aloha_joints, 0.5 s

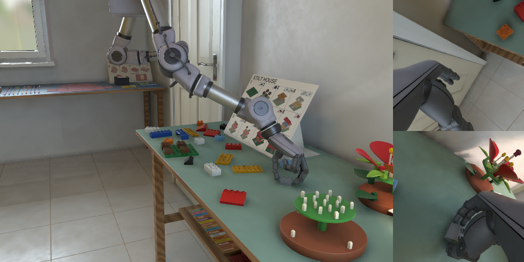R joints 11 24 50 2 -33 25, 452 -564 18, -10 -10 -99, 88 -47 -4, 43, tips 15 18 124, 23 76 125, 5 75 125, -11 40 66, -27 37 59. L joints -29 11 126 -4 -89 -1, 218 358 152, -47 26 -85, -88 -3 48, 96, tips 15 12 123, 26 -105 124, 5 -106 125, -16 -106 122, -39 -101 104. Torso joints 576. Base. Camera 51 -1494 428, 13 96 -26, 99 -13 0
[-0.501, 0.196, 2.201, -0.067, -1.556, -0.018, 1.00, 0.015, 0.012, 0.123, 0.026, -0.105, 0.124, 0.005, -0.106, 0.125, -0.016, -0.106, 0.122, -0.039, -0.101, 0.104, 0.184, 0.414, 0.874, 0.039, -0.573, 0.442, 0.45, 0.015, 0.018, 0.124, 0.023, 0.076, 0.125, 0.005, 0.075, 0.125, -0.011, 0.040, 0.066, -0.027, 0.037, 0.059, 0.576, 0.000, 0.000, 0.000]

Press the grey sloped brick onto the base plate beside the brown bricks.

[-0.501, 0.196, 2.201, -0.066, -1.557, -0.017, 1.00, 0.015, 0.012, 0.123, 0.026, -0.105, 0.124, 0.005, -0.106, 0.125, -0.016, -0.106, 0.122, -0.040, -0.102, 0.103, 0.189, 0.414, 0.866, 0.040, -0.569, 0.440, 0.29, 0.015, 0.024, 0.124, 0.023, 0.068, 0.125, 0.005, 0.066, 0.125, -0.011, 0.040, 0.066, -0.027, 0.037, 0.059, 0.576, 0.000, 0.000, 0.000]
